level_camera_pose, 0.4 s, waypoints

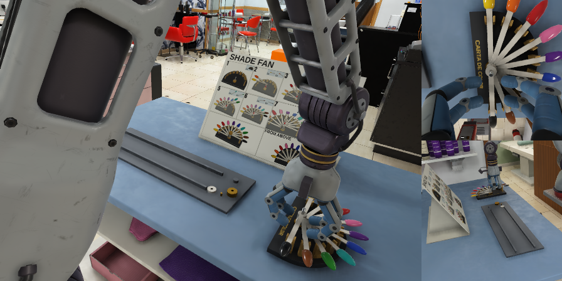R 197 393 399, 0 100 0, 84 0 -54, 29, tips 18 -22 131, 18 23 131, -18 28 131, -18 -23 131. Base. Camera 437, 3 48 88, 100 -6 0
R549598350500600500584500446029t500500500i500500500m500500500r500500500 B500500500

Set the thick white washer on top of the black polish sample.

R548592351500600500584500446029t500501500m500495501r500501500
